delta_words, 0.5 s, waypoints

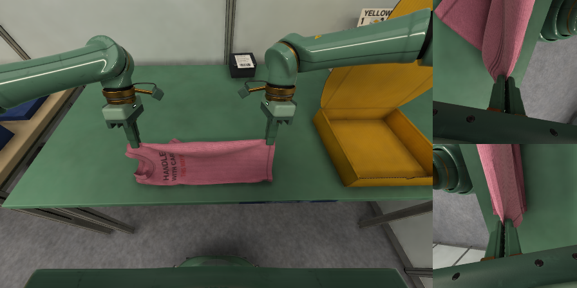R 151 381 288, 0 93 -37, -3 37 93, 4. L -228 381 277, 0 93 -37, 4 -37 -93, 4. Base. Head 0 54. Camera 503, 0 81 58, 100 0 0

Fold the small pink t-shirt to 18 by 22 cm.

R right 1 down 27 away 27 tipnear 3 tipright 1 open 2 L down 27 away 28 tipnear 3 open 1 E499500
